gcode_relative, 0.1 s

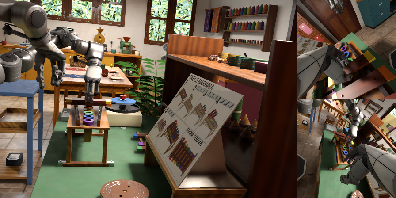R 504 58 336, -1 -1 -100, -8 100 -1, 50, tips 13 18 134, 25 84 135, 7 84 135, -11 44 71. L 439 373 223, 0 0 -100, -61 79 0, 31, tips 15 -27 134, 26 -74 135, 7 -74 135, -11 -47 60. Base. Camera 1225 -682 521, -42 88 -21, 89 44 9

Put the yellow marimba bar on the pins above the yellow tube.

T1 G91 G1 X0.0 Y0.0 Z0.0 A0.0 B0.0 C0.0 S49.8
T2 G91 G1 X0.4 Y-0.2 Z-1.7 A0.0 B0.0 C0.0 S16.0
